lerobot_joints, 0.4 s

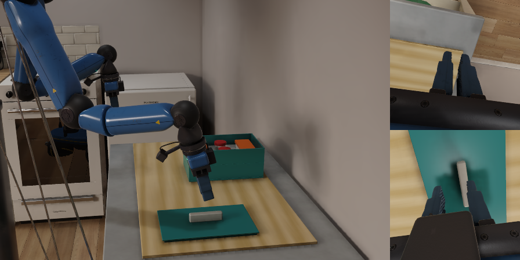R joints 28 19 80 7 -87 -28, 553 -441 97, 25 1 -97, 1 -100 -1, 36. L joints 10 -20 136 0 -110 -10, 312 256 157, 10 1 -100, 0 100 1, 13. Torso joints 783. Base. Camera 346 -1630 627, 14 95 -28, 99 -15 -1
{"right_j1.pos": 28.5, "right_j2.pos": 19.5, "right_j3.pos": 80.1, "right_j4.pos": 7.2, "right_j5.pos": -86.9, "right_j6.pos": -28.4, "right_grip.pos": 38, "left_j1.pos": 10.2, "left_j2.pos": -19.7, "left_j3.pos": 135.8, "left_j4.pos": 0.4, "left_j5.pos": -110.4, "left_j6.pos": -10.3, "left_grip.pos": 14, "t1.pos": 782.7, "forward.pos": 0.0, "left.pos": 0.0, "turn_left.pos": 0.0}

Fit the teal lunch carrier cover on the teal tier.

{"right_j1.pos": 28.9, "right_j2.pos": 19.4, "right_j3.pos": 77.1, "right_j4.pos": 6.7, "right_j5.pos": -84.1, "right_j6.pos": -29.2, "right_grip.pos": 38, "left_j1.pos": 13.2, "left_j2.pos": -21.4, "left_j3.pos": 135.8, "left_j4.pos": -0.4, "left_j5.pos": -109.8, "left_j6.pos": -13.2, "left_grip.pos": 14, "t1.pos": 782.7, "forward.pos": 0.1, "left.pos": 0.1, "turn_left.pos": 0.0}
